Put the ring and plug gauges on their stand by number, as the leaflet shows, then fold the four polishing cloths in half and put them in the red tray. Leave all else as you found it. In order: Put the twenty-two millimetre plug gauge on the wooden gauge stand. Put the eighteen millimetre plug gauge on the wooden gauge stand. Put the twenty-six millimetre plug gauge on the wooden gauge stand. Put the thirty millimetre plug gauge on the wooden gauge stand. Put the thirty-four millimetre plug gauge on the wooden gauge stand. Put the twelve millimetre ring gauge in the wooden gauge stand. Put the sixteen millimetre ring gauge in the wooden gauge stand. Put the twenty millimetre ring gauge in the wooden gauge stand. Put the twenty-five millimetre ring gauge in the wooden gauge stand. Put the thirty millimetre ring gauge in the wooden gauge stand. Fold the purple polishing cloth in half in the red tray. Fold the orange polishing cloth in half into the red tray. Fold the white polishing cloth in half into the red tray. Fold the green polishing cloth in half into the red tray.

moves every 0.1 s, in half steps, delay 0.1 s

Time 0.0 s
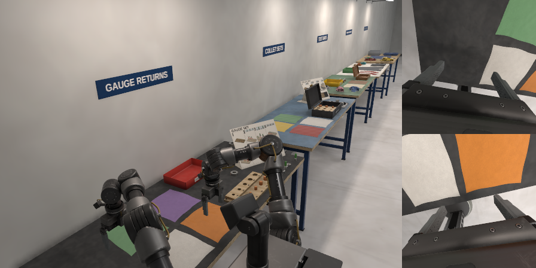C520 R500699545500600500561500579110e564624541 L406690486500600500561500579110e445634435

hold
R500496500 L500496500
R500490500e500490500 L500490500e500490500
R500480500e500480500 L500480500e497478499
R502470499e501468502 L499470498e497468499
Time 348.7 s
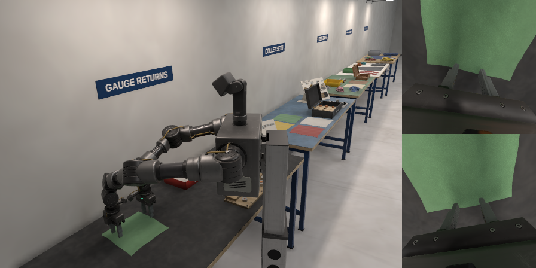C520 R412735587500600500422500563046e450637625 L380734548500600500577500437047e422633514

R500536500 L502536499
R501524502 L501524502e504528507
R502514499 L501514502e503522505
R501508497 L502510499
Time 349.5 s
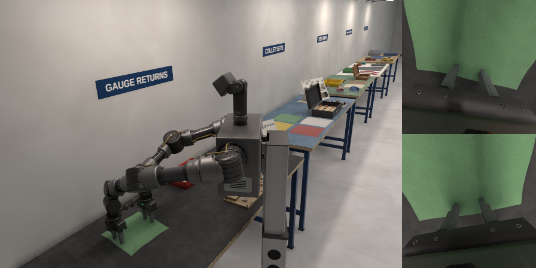C520 R412742587499600500422500563046e452643622 L380742548499600500578501437047e424641516

R502508499499500498494 L500508500500500500494
hold
hold
hold
hold
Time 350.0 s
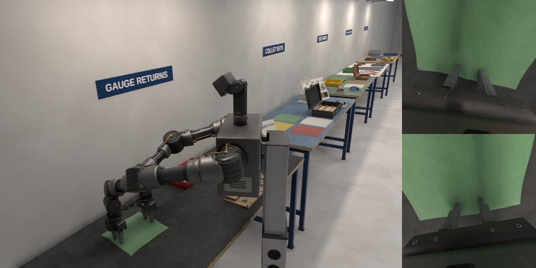C520 R412742587500600500422500562040e452643622 L381742548499600500578500437041e424641516

hold
R499508498500500500497 L500508500502500499497
hold
hold
hold
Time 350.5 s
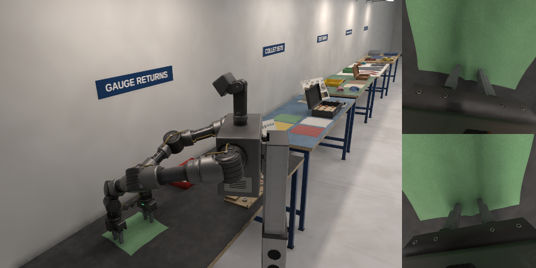C520 R412742587500600500422500562038e452643622 L381742548500600500578501437039e424641516

R500508500 L498508501
hold
R500508500499500498496 L498508501500500500495
hold
R500508500500500500495
hold
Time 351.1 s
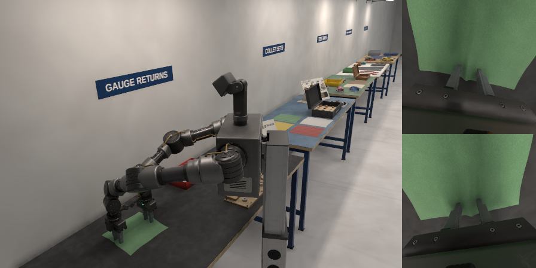C520 R412742587500600500422500562034e452643622 L381742548500600500578500437035e424641516

R500508500499500498497 L500508500502500499496
hold
hold
hold
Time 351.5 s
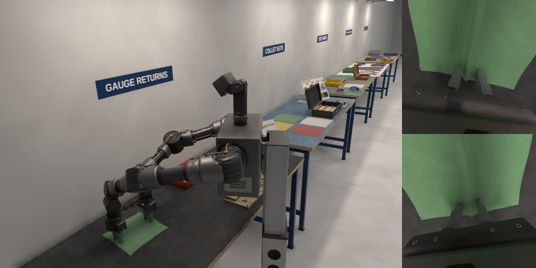C520 R412742587500600500422500562031e452643622 L381742548500600501578501437031e424641516

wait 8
R500506500500500500495 L498506501500500500496
L498504501500500500493
R500504500500500500493
hold
hold
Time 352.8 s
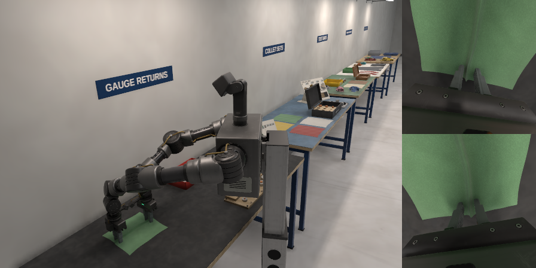C520 R412742587500600500422500562024e451643622 L381742548500600500578501437024e424641516

R498504501499502498494 L499504498500500500495
hold
R498504501500500500500
hold
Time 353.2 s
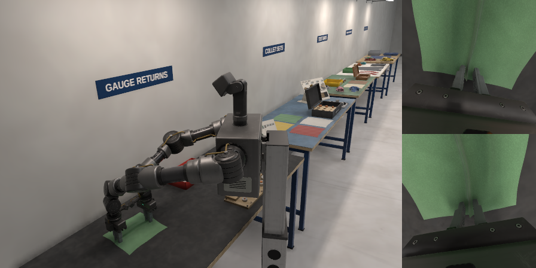C520 R412742587500600500422500563019e452643622 L381742548499600500578501437020e424641516

R500504500500500500497 L500504500500500500497
hold
hold
hold
R500504500498500501495 L500504500499500498495
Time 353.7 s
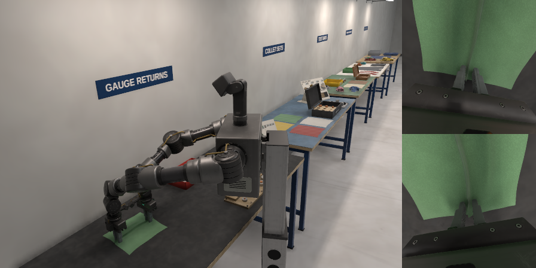C520 R412742587500600500422500563016e452643622 L381742548499600500578501437017e424641516

hold
hold
hold
R498504501500500500497 L499504498502500499497
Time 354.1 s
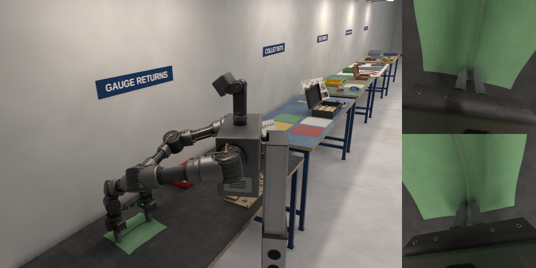C520 R412742587500600499422500563011e451643623 L381742548500600500578500437012e424641517

hold
hold
hold
R500504500500500500497 L499504498500500500497
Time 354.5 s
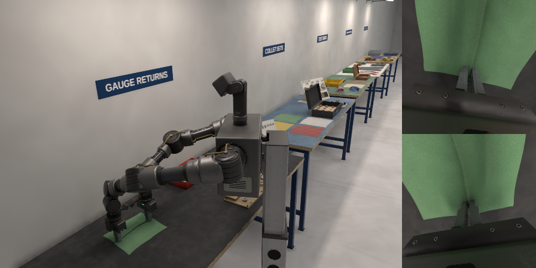C520 R412742587500600500422500563007e451643622 L381742548500600501578501437009e424641516

hold
R500504500500500500505 L501504497500500500505
hold
R500504500499500498497 L501504497499500498497
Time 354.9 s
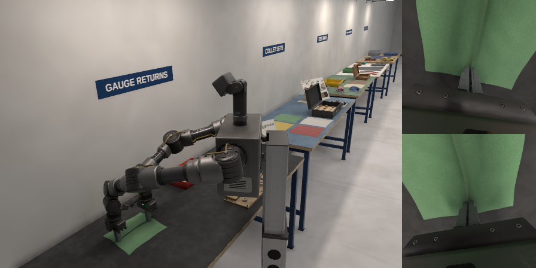C520 R412742587499600500422500563003e451643622 L380742548500600501578501437003e424641516

L501504497499500498497
hold
hold
hold
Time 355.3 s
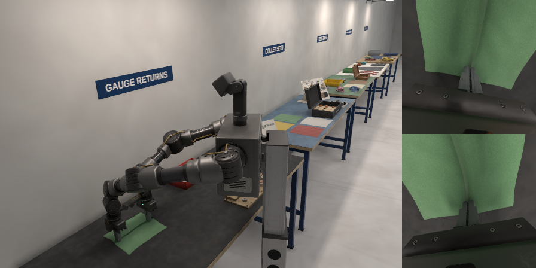C520 R412742587500600499422500563002e452643622 L380742548500600501578501437003e424641516

R500504500500500500504
L501504497500500500504
hold
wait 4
R500498500 L501498497
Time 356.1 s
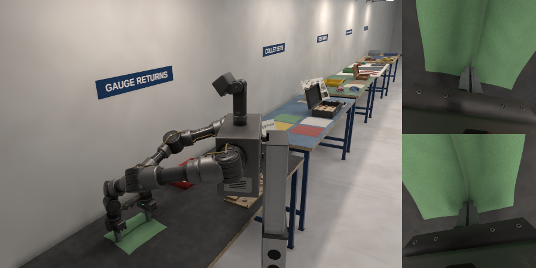C520 R412742587500600499422500563002e452643622 L380742548500600501578501437003e424641516

R500490500 L499490498
R500476500e495476507 L500476500
R501462502 L500460500
R499448503 L500448500
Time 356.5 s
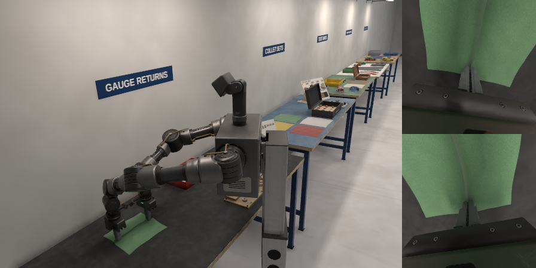C520 R411739587500600499422500563002e451641623 L380739548500600501578501437003e423639515

R499438503 L500438500
R499430503 L498430501
R498422501 L498422501
R499418503 L500418500
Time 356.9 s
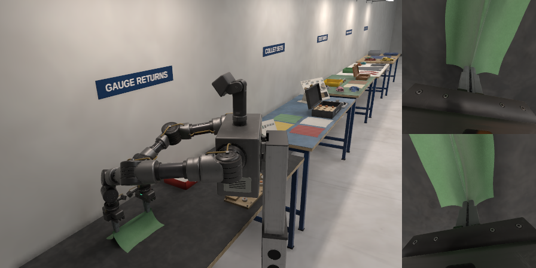C520 R411726587500600499422500563002e450632627 L380726548500600501578501437003e421630511

R500418504502500499500 L501418502
R499424507503498501500e500438509 L500422504500498500500
R495430512503496501500e503436510 L501430506501494502500
R490442521504492503500e505440511 L503442510502490504500
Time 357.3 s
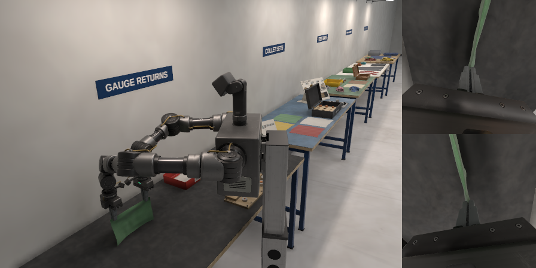C520 R411709588499600500421499562002e449620630 L380709549499600501578501438003e421618508

R487454529504486504500e506450513 L504454513503486505500
R483466538505482506500e507460523 L506464521505482506500
R478474546506478508500 L509474527506480508500
R474480551505476511500 L511480530505478511500
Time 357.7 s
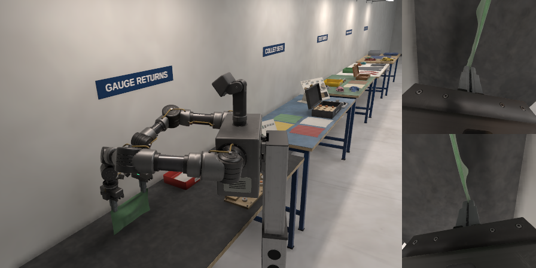C520 R408700594495600503415494553002e451609633 L381700552495600504585506447003e421612505

R474484551505476511500 L512484532505476511500
R472486552505476511500 L512486532505474511500
R472486552505474511500 L514486533505474511500e502490508
R473486549504474513500 L515486535505476511500
